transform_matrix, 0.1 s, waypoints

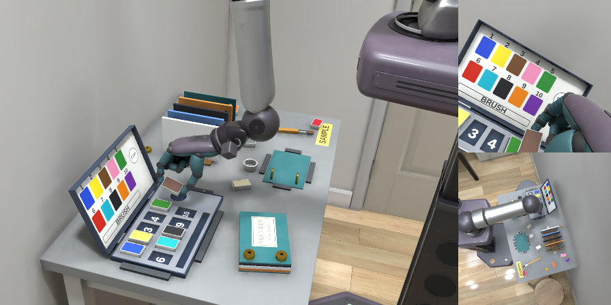R 476 208 74, 27 23 -94, 94 14 30, 24, tips 16 19 124, 15 73 126, 6 44 68, -10 41 61, -21 40 55. Base. Camera 27 931 705, 34 -77 -54, -90 -43 4
matrix: -0.203 0.942 0.268 0.476 0.963 0.143 0.227 0.208 0.175 0.304 -0.936 0.074; gripper: 0.024; thumb: 0.016 0.019 0.124; index: 0.015 0.073 0.126; middle: 0.006 0.044 0.068; ring: -0.010 0.041 0.061; little: -0.021 0.040 0.055
base: 0.000 0.000 0.000

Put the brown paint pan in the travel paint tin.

matrix: -0.171 0.985 0.000 0.486 0.888 0.154 0.432 0.257 0.426 0.074 -0.902 0.074; gripper: 0.009; thumb: 0.015 0.023 0.124; index: 0.015 0.069 0.126; middle: 0.006 0.044 0.069; ring: -0.010 0.040 0.061
base: -0.001 0.001 0.000
